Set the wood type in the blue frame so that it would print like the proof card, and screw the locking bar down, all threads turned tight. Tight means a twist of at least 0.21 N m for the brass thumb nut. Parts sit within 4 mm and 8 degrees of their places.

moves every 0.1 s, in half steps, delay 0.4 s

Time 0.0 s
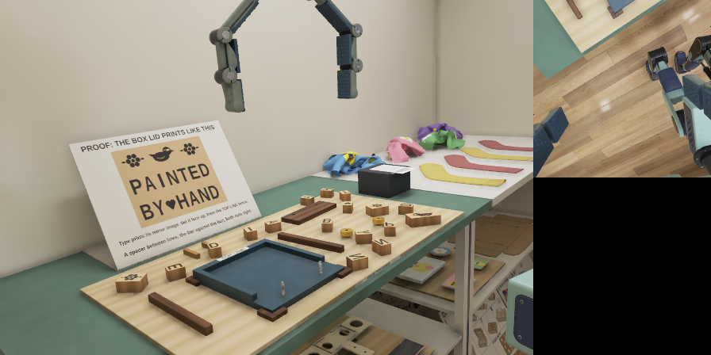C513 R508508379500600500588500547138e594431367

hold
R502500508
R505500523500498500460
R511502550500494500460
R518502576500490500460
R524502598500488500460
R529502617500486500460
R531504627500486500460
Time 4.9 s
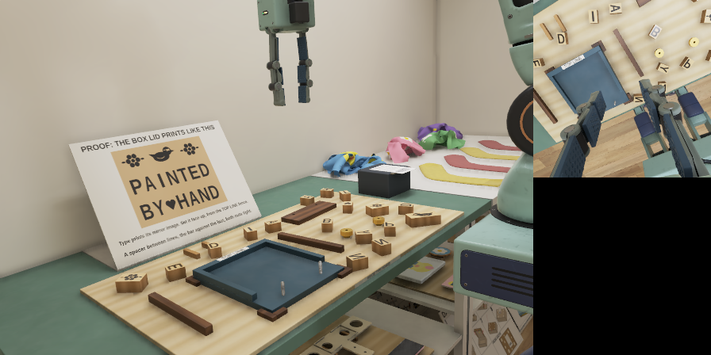C513 R514509475500600500588500548049e583433420

hold
R487506496500494500500
R473516490500490500500
R452532483500484500500
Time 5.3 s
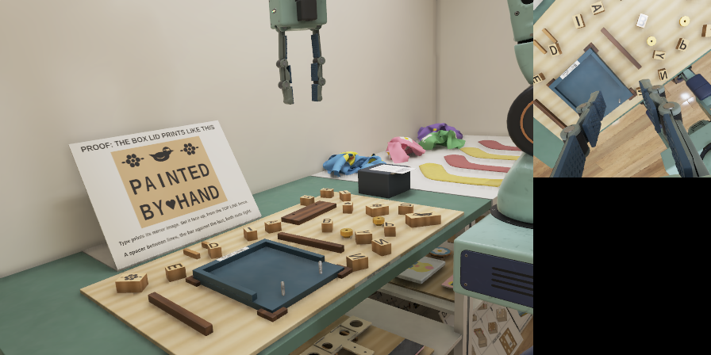C513 R518508473500600500595500532049e586433418

R434546476500476500500
R415560469500468500500
R402570464500464500500
R401572463501464501500
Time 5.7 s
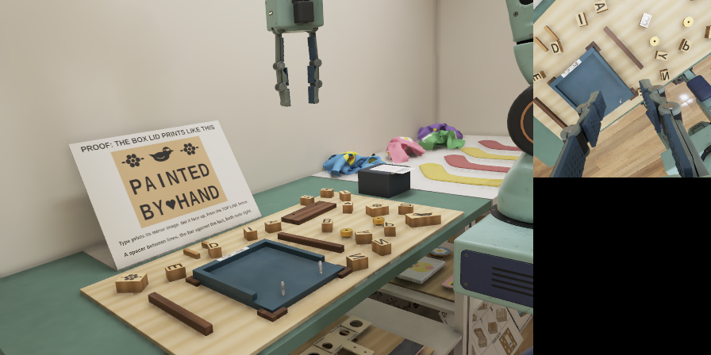C513 R515510472500600500593500536049e584433419

R400574462500464503500
R400574462500464503500
R398576463501464501500
R400576464500464503500
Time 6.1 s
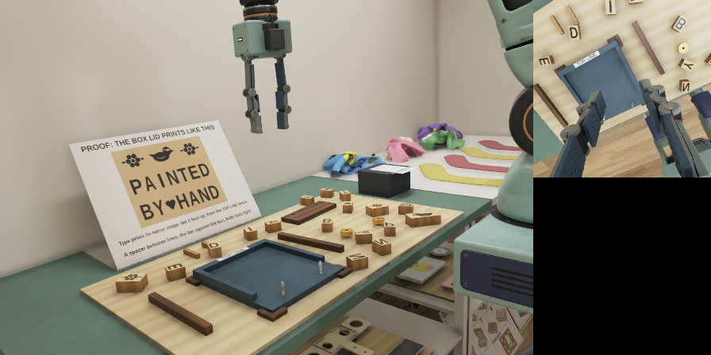C513 R495524466501600500581499558049e568438425

R398576463500464503500
R397578464500462503500
R398578463500462503500
R398580463500464503500
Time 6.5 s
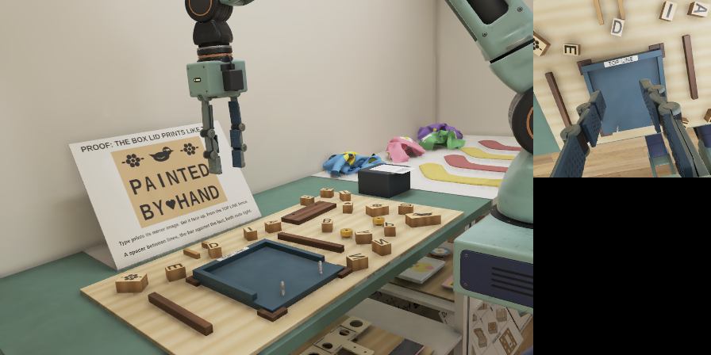C513 R473541457501600500563499578049e550449429

R400578464500466503500
R410570469501468501500
R427560474500472503500
R445546482500480503500
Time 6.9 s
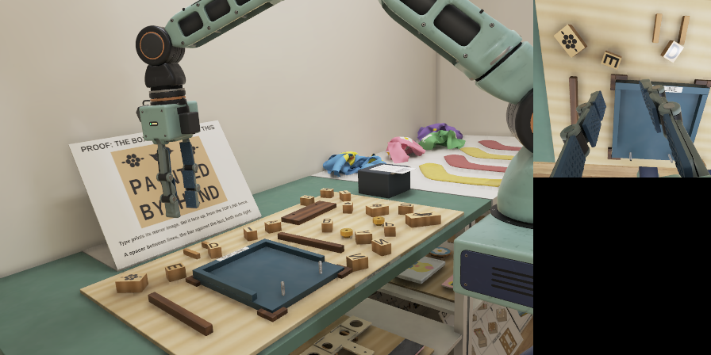C513 R451557450501600500539500592049e530467431

R465530490500488503500
R483512494
hold
R499500501501500501500
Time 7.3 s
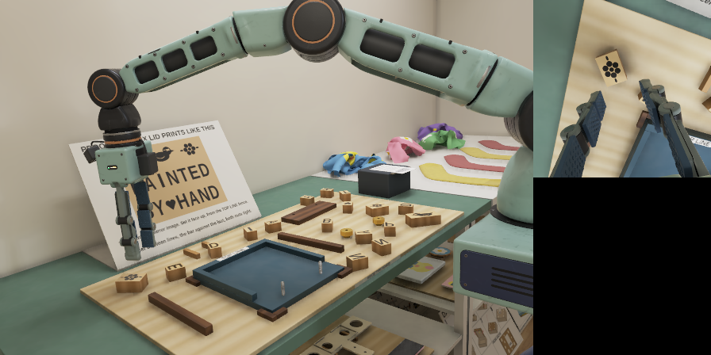C513 R433572443501600499517501599048e517491429

hold
R499504501
R499516507
R499532510500498500500
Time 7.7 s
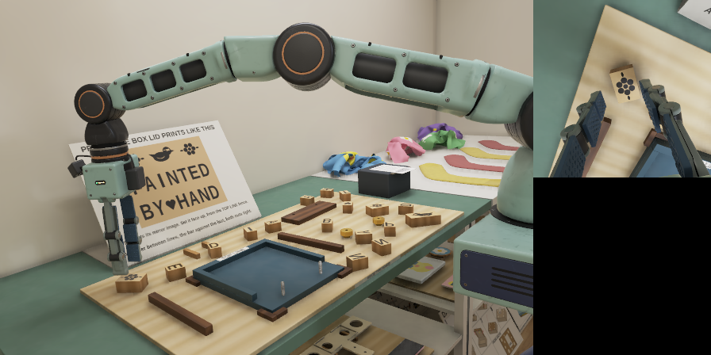C513 R430574442500600499514501599049e516494428

R499536507
R499528501500500500479
R500516500
hold
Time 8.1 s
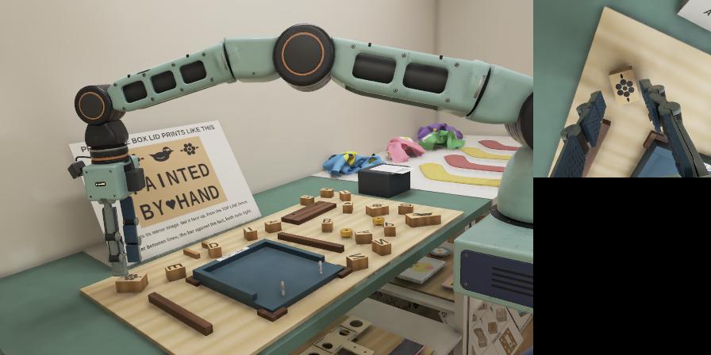C513 R430577443500600500513500599049e515496428

hold
hold
hold
R500496500500500500493
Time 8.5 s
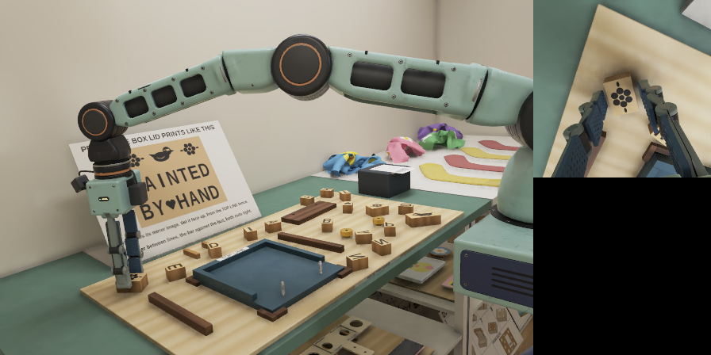C513 R430582444501600500513500599034e514498429

R500478500500500500504
R501458501
R513450504500494500500
R527452510500488500500
R552466518500478500500
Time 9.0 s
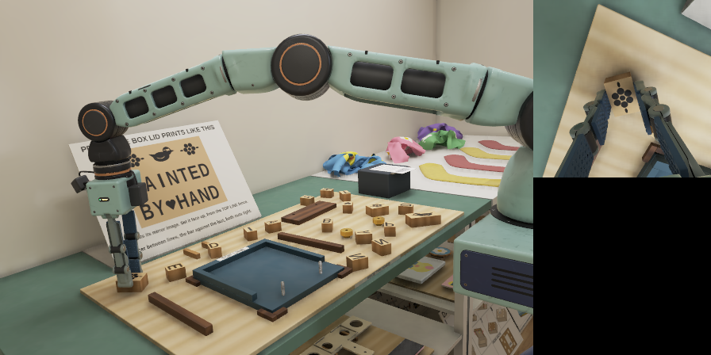C513 R430582444501600500513500599033e515497429

R576482528500468500500
R598492536499460499500
R606496538499456499500
R613498540500454497500
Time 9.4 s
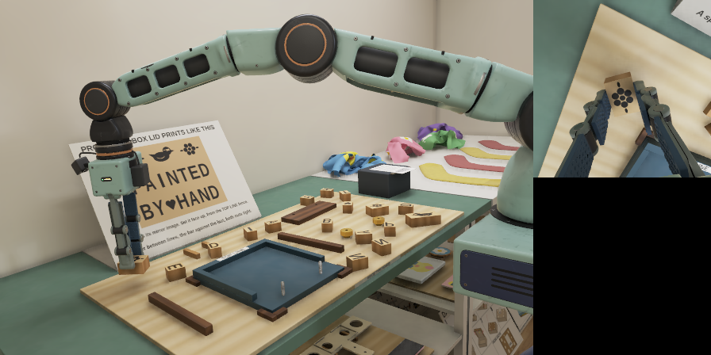C513 R432572445500600500509500600033e518489429

R616500540500452497500
R616502540500452497500
R610504540500454497500
R599504537500458497500
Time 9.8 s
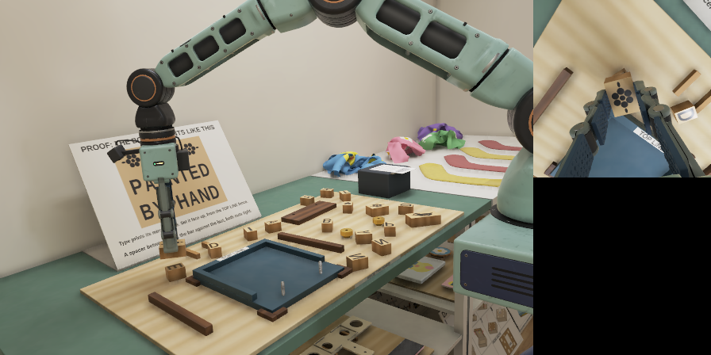C513 R452570452499600500480500598033e533467436

R585506531499466499500
R562506523500474497500
R538504513500484497500
R517504506500492497500
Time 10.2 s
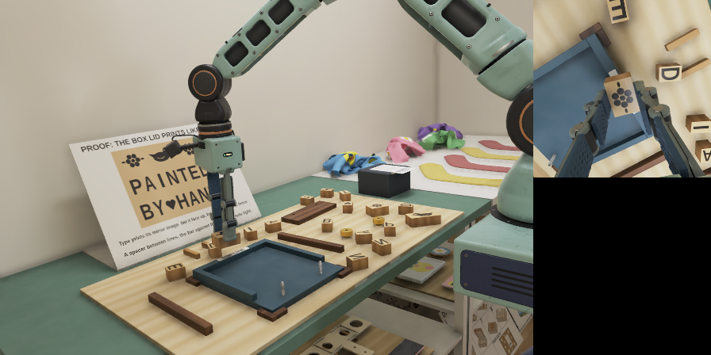C513 R477570461499600501447499585033e549454441

hold
R500500500
hold
hold
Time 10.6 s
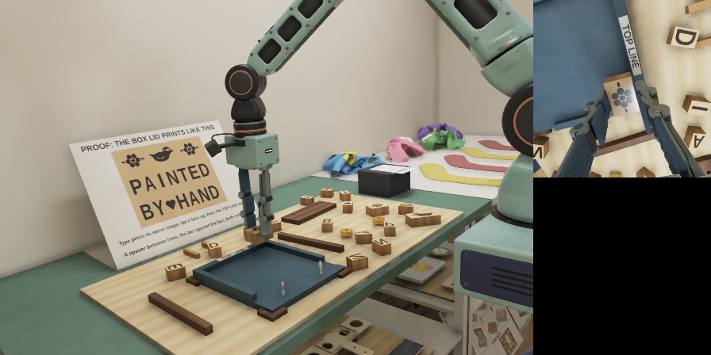C513 R492571466500600500430500572033e559449444

hold
R500516503
R500530506500502500500
R500534506
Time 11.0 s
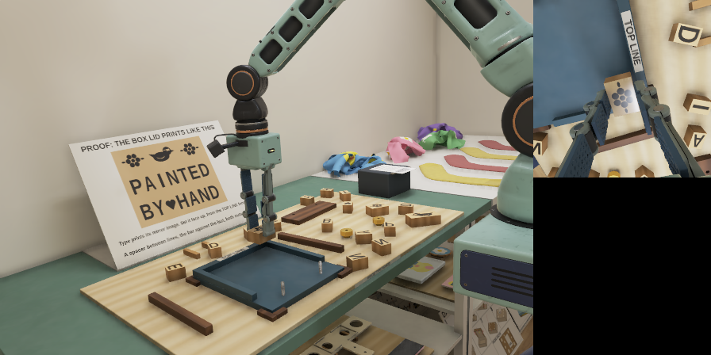C513 R492572466500600500430500571033e558449444

R500526503
R500518503
R500512506
R500508503
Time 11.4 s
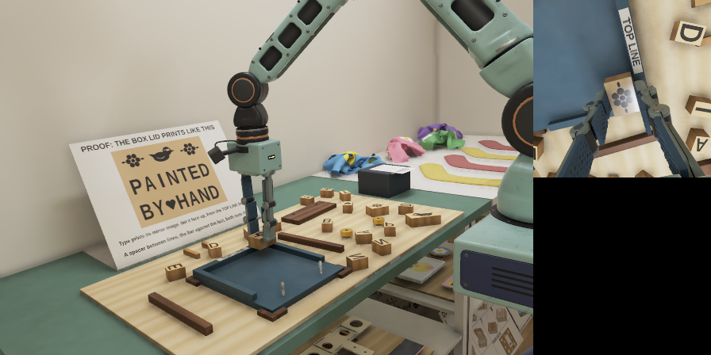C513 R492577467501600500431501572033e556451446

hold
R500502500
hold
R500502500500500500510
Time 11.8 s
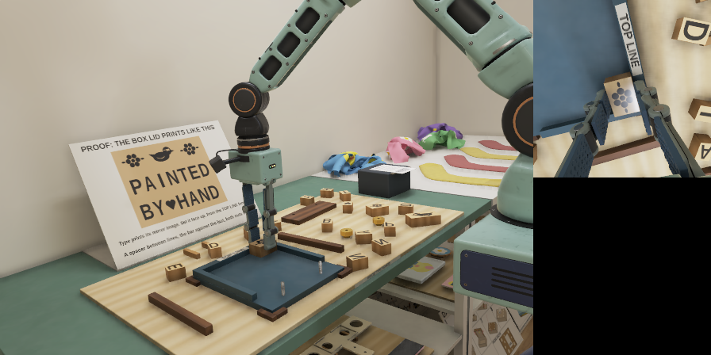C513 R492579467500600500431500572033e555453447

R500502500500500500504
hold
hold
R500496500
R500480500
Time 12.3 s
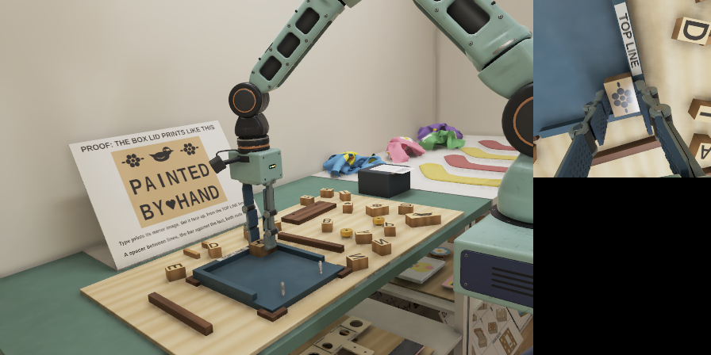C513 R492580467500600500431500572042e555453447

R501466501
R514468506500502500500
R531480511500506500511
R558492518500512500500
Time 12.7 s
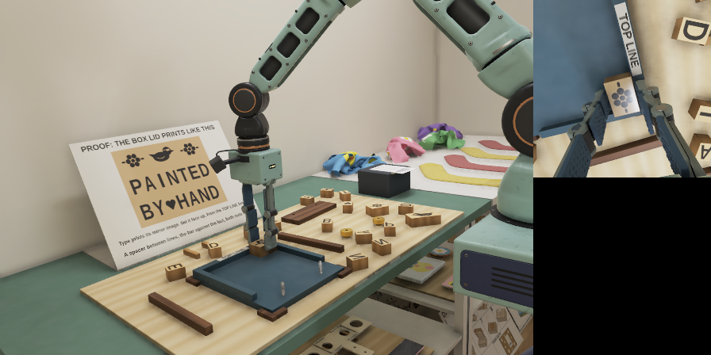C513 R492579467500600500431500572037e555453447

R581496527500516500500
R603496536500520500500
R616498540500524500500
R623500541499526499500
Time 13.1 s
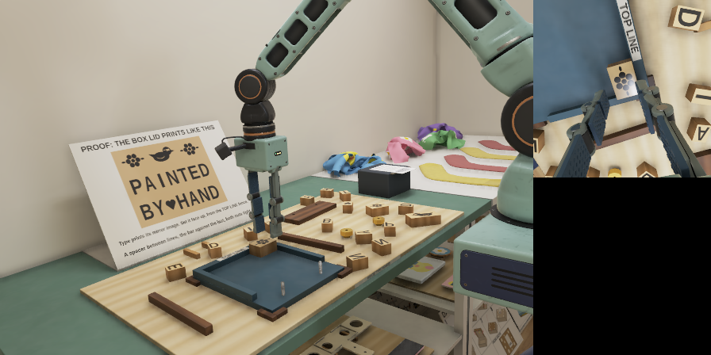C513 R497573469500600500433500574042e560449445

R622500540499524499500
R623502541499524499500
R622502540500524497500
R623504541500524497500
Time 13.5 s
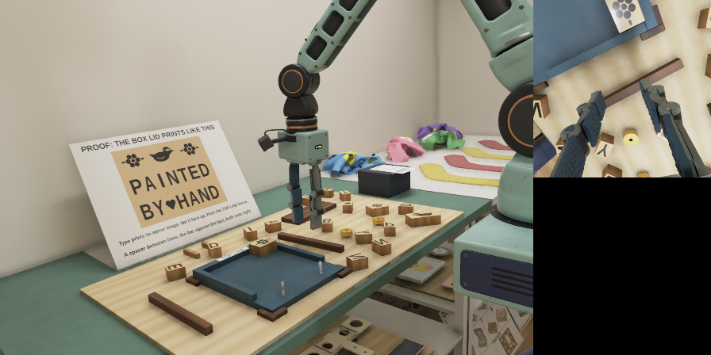C513 R523573477499600500448500585048e575441442

R626504541501526499500
R622504540500524500500
R620506538500524497500
R610506537500522497500
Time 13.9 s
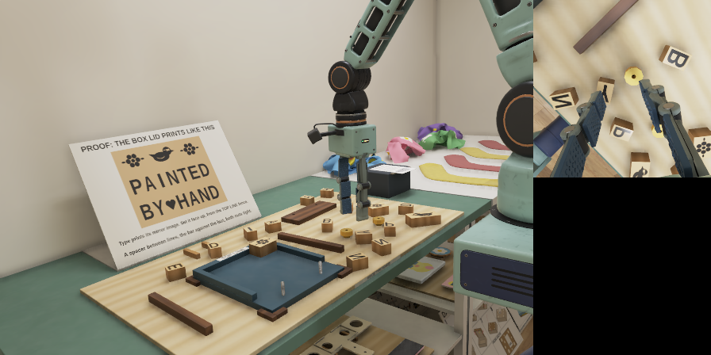C513 R546573485500600500462500593048e583438440

R593506531500518497500
R565506523501514499500
R541504513501510499500
R520502506
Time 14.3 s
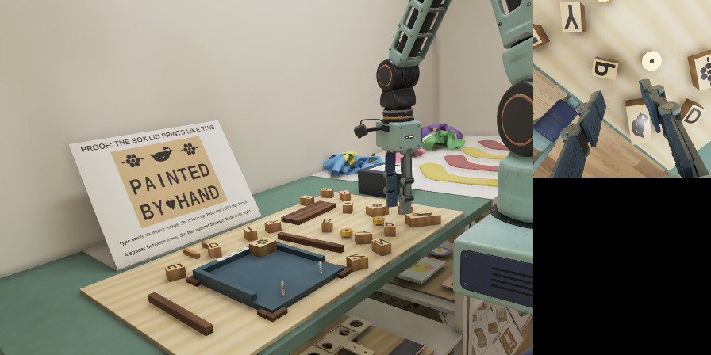C513 R576575494499600500482500598048e594437441

hold
hold
hold
R496516504
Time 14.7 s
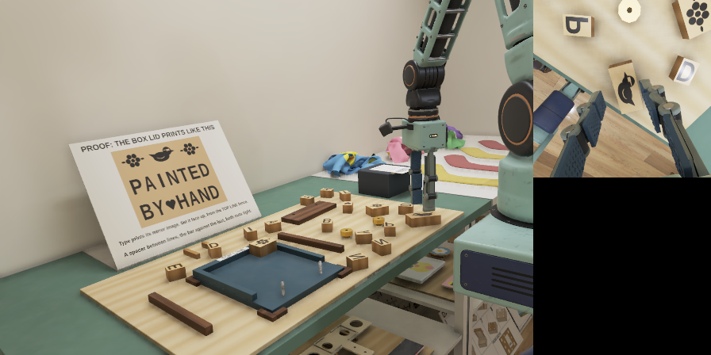C513 R586575497499600500489500599048e597438442

R494532508
R496532507
R499524501500500500480
R501512499
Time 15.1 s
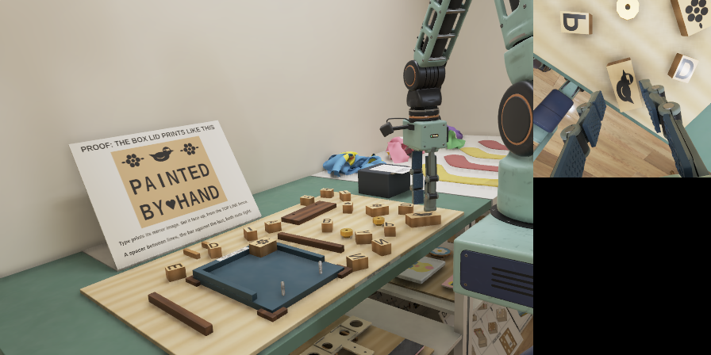C513 R586576497500600500489500599048e597438442

R501504499
R500500500
hold
hold
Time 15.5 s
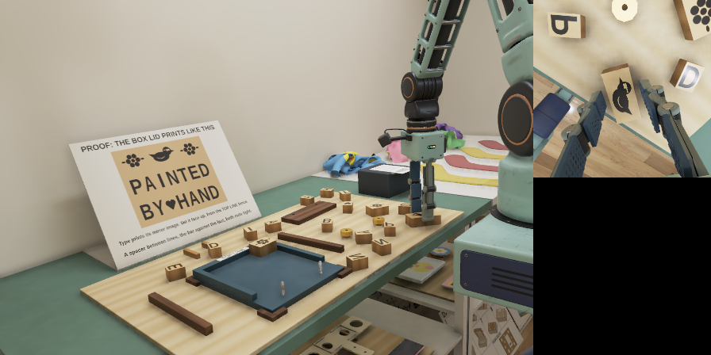C513 R585582498500600500489500599038e596441449

R499496501500500500493
R500478500
R499460499500500500504
R487450493500496500500
R470454487500494500500
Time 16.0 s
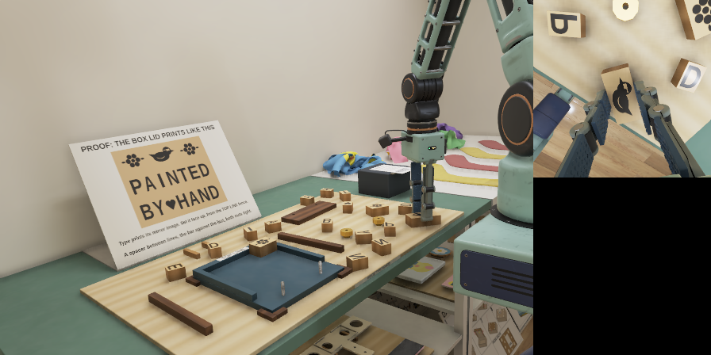C513 R585582498500600500489500599033e596441448

R443470477499490499500
R419486467497486500500
R400496459499482501500
R387496452501480501500
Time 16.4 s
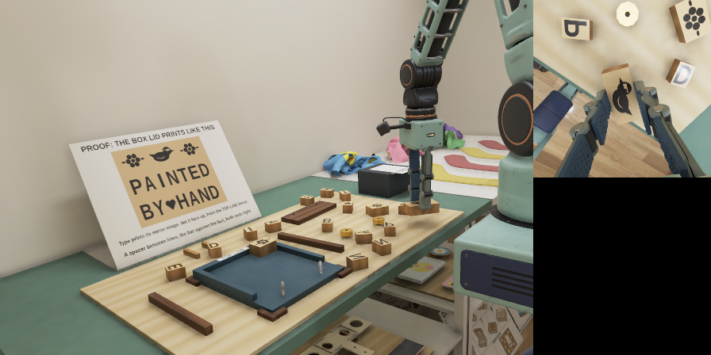C513 R582572497500600501487499599033e596437440

R381496449500478500500
R381498449499478501500
R381500449499478501500
R381500449500478503500
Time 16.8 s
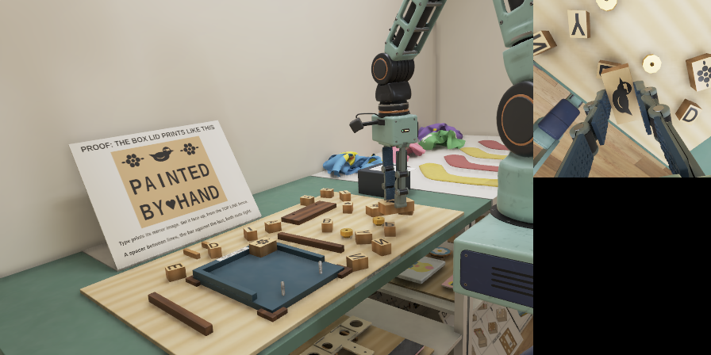C513 R565571490500600500476500597033e592436437

R380500450500478503500
R383500450499480501500
R381500449499478501500
R383502450499478501500
